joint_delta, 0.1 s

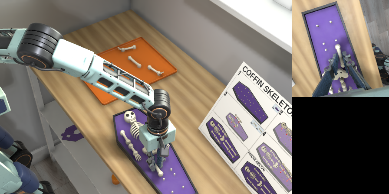R joints 66 64 26 71 -30 51 -117, 415 -477 842, 0 0 -100, -99 13 0, 16. Torso joints 410. Base. Camera -65 -1081 1930, 41 57 -71, 81 -58 1

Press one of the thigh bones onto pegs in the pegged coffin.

R500501501498501503498508 B500500500
